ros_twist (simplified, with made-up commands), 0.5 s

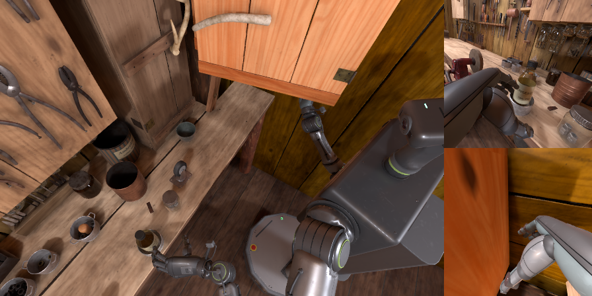R 570 -340 1302, 84 21 51, 22 -97 3, 114, tips 18 -13 147, 25 124 148, 5 125 149, -15 125 145, -33 123 122. L 392 570 1093, 80 -7 -60, -25 -94 -22, 97, tips 18 2 148, 25 -113 150, 4 -113 150, -15 -114 145, -33 -114 127. Camera 156 528 2032, 39 -37 -84, -66 -75 2

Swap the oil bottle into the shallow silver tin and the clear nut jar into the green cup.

right_twist: {linear: {x: 0.001, y: 0.000, z: 0.000}, angular: {x: 0.00, y: 0.00, z: 0.00}}
right_gripper: {position: 0.114}
right_thumb: {thumb_x: 0.000, thumb_y: 0.000, thumb_z: 0.000}
right_index: {index_x: 0.000, index_y: 0.000, index_z: 0.000}
right_middle: {middle_x: 0.000, middle_y: 0.000, middle_z: 0.000}
right_ring: {ring_x: 0.000, ring_y: 0.000, ring_z: 0.000}
right_little: {little_x: 0.000, little_y: 0.000, little_z: 0.000}
left_twist: {linear: {x: 0.157, y: -0.142, z: 0.006}, angular: {x: 0.01, y: 0.16, z: -0.41}}
left_gripper: {position: 0.097}
left_thumb: {thumb_x: 0.000, thumb_y: 0.000, thumb_z: 0.000}
left_index: {index_x: 0.000, index_y: 0.000, index_z: 0.000}
left_middle: {middle_x: 0.000, middle_y: 0.000, middle_z: 0.000}
left_ring: {ring_x: 0.000, ring_y: 0.000, ring_z: 0.000}
left_little: {little_x: 0.000, little_y: 0.000, little_z: 0.000}
